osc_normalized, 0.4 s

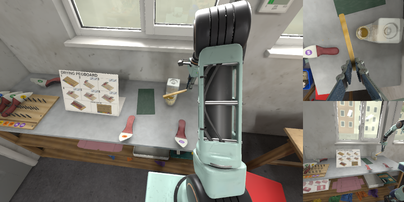R 592 -32 234, 2 1 -100, 99 14 2, 13. Base. Head 6 49. Camera -2 143 764, 66 7 -75, 10 -99 0

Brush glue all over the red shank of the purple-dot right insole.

[0.194, 0.169, 0.215, -0.123, 0.005, -0.003, 0.87, 0.000, 0.000, 0.000, 0.000, 0.000]
